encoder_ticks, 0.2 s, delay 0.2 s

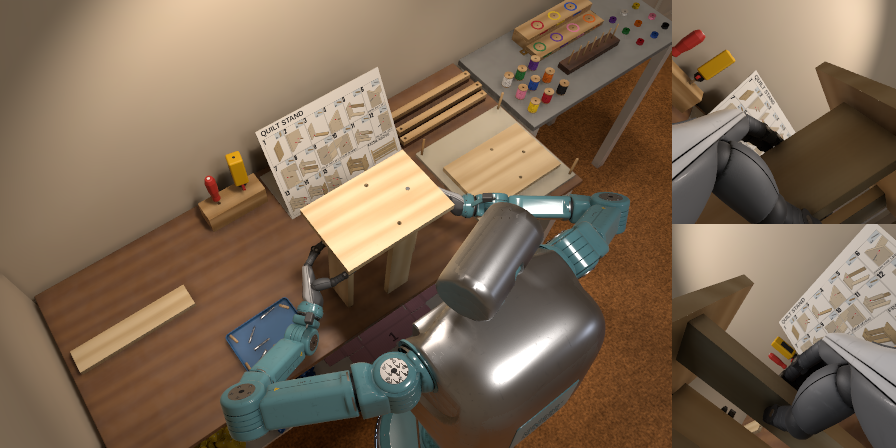R joints 21 63 -41 126 -152 -6 -62, 422 -109 1045, 0 100 5, 100 0 -2, 14, tips 15 33 124, 20 61 125, 5 62 125. L joints 85 66 -122 121 -103 -46 -97, 424 127 1053, 0 -97 23, -100 0 0, 86, tips 15 3 124, 20 -99 126, 3 -99 126. Torso joints 305. Base. Camera -159 514 2397, 43 -28 -86, -58 -82 -2
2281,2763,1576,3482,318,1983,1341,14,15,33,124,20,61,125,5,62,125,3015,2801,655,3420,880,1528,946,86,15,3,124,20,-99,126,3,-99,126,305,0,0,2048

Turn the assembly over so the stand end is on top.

2283,2764,1575,3482,318,1983,1341,22,15,27,124,20,67,125,5,68,125,3017,2801,655,3423,885,1533,945,93,16,8,124,20,-104,125,3,-104,126,305,0,0,2048
